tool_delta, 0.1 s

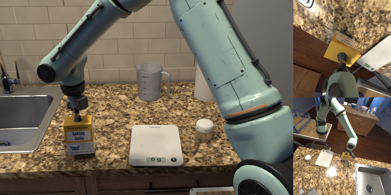R -210 451 695, 0 100 0, 63 0 77, 0. Camera 588, 0 47 88, 100 0 0

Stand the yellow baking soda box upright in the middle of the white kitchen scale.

R497504483
